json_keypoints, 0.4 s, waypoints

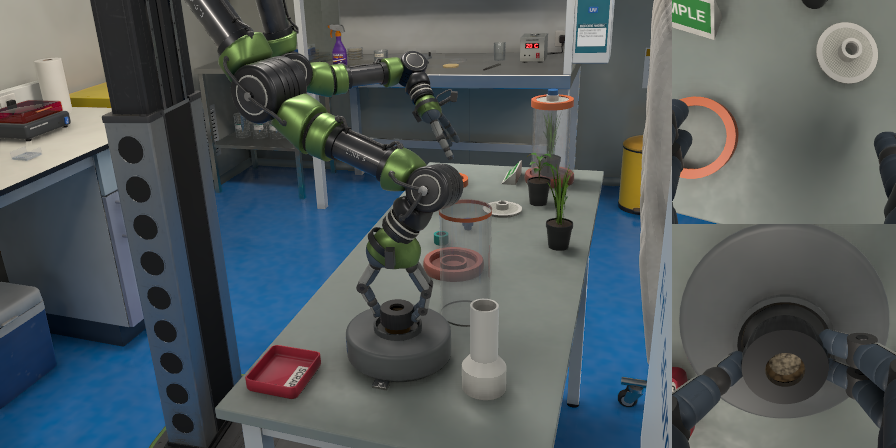R 527 -381 89, 0 1 -100, 100 7 0, 48, tips 0 -33 145, 12 32 146, -12 33 146. L 507 396 145, 47 3 -88, 10 -99 2, 126, tips 0 75 145, 12 -74 147, -12 -74 147. Camera 777 -1414 695, -29 88 -38, 95 29 -7
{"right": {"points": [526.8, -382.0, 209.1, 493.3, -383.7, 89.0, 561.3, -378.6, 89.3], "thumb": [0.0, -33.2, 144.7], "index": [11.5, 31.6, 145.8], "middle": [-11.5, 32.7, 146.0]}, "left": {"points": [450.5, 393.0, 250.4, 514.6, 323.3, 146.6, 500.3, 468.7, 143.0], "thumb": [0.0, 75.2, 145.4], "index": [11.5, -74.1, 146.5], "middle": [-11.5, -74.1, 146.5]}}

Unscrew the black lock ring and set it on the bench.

{"right": {"points": [529.5, -382.8, 209.7, 516.8, -406.2, 89.6, 542.9, -359.4, 89.7], "thumb": [0.0, 1.0, 131.9], "index": [11.5, 7.5, 138.8], "middle": [-11.5, 7.6, 139.0]}, "left": {"points": [450.9, 392.9, 250.2, 515.1, 323.3, 146.5, 500.8, 468.6, 142.9]}}
